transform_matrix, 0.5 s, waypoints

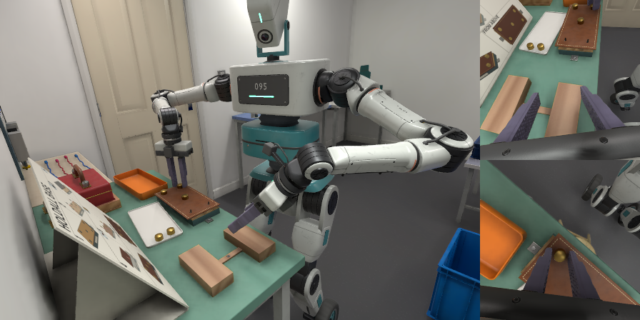R 338 -264 867, 0 0 -100, -40 92 0, 31. L 433 126 902, 12 -70 -71, -99 -17 0, 76. Base. Camera 874 517 1281, -71 -62 -34, -63 77 -7
right matrix: -0.915 -0.403 -0.002 0.338 -0.403 0.915 0.000 -0.264 0.002 0.000 -1.000 0.867; gripper: 0.031
left matrix: 0.121 -0.985 0.122 0.433 -0.697 -0.172 -0.696 0.126 0.707 0.000 -0.707 0.902; gripper: 0.076
base: 0.000 0.000 0.000

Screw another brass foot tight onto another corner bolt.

right matrix: -0.728 -0.686 -0.003 0.338 -0.686 0.728 -0.001 -0.264 0.003 0.001 -1.000 0.867; gripper: 0.016
left matrix: 0.121 -0.985 0.123 0.433 -0.697 -0.172 -0.697 0.126 0.707 -0.001 -0.707 0.902
